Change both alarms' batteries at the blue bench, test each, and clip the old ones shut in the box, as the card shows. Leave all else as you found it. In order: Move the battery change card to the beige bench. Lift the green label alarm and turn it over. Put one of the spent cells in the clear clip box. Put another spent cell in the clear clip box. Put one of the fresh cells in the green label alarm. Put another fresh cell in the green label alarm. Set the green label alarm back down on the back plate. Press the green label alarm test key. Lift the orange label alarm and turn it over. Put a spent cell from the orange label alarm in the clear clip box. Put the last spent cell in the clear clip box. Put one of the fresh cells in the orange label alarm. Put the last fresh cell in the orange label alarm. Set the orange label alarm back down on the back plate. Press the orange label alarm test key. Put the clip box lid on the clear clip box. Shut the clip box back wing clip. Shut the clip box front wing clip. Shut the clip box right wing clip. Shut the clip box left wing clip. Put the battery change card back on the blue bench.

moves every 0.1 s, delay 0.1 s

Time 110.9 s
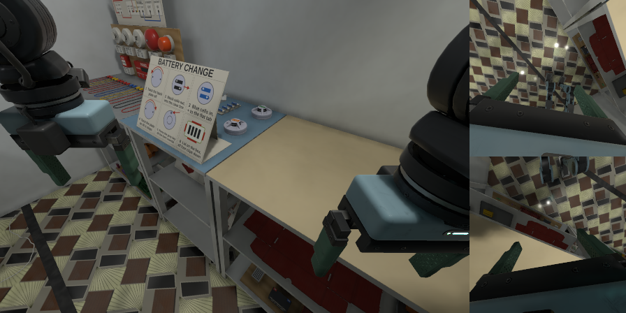C537 R543560278499600501400499499110e618521277 L447555308500600501600500500110e383516269

hold
R500498500e499503503 L500498500e500503502
R500493500e496509507 L500493500e500508506
R500486500e494508509 L500486500e501507508
R500480500e493503509 L500480499e502502508
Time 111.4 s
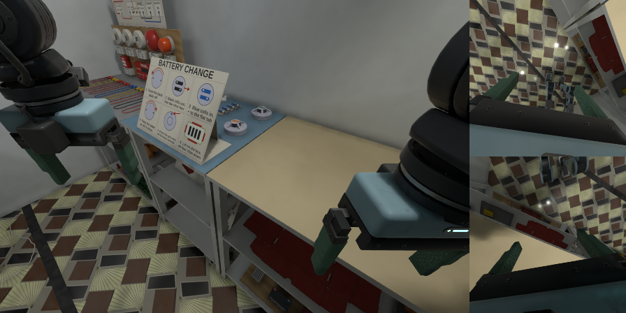C537 R543559278499600501400499499110e618524278 L447554309500600501600500500110e383519270

R500475500501500500500e492497507 L500475499501500500500e504496507
R500472499e491493506 L500472500e505492506
R499473499e492490505 L500473500e505489505
R500477500e494489502 L500477500e504487503
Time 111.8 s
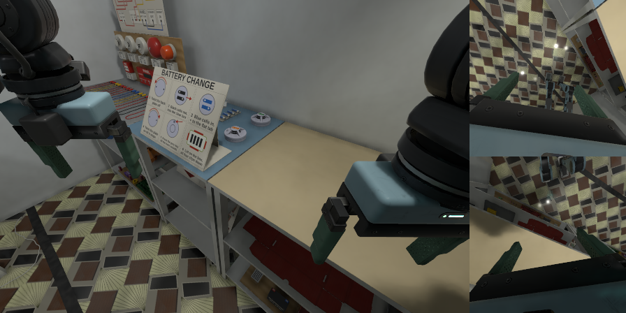C537 R543557281499600502400499499110e614534284 L447552311500600502600500500110e384528276

R500478500e495487501 L500478500e504486502
R500480500e496487500 L500479500e503486501
R500481500e495489500 L501480499e503487501
R500481500e496488499 L500481499e503486500
